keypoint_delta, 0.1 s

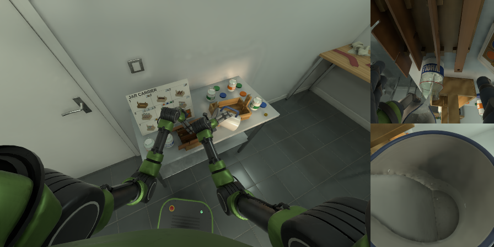R 248 693 510, 83 18 52, 27 -96 -11, 92, tips 0 -55 145, 12 54 147, -12 56 147. L 27 730 507, 54 84 8, -22 5 98, 126, tips 0 75 145, 12 -74 147, -12 -74 147. Base. Head 6 55. Camera 858, 0 82 57, 100 0 0

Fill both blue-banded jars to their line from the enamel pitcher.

R499499500506485497495512502t500541495i500469498m500466498 L500500500 B500500500
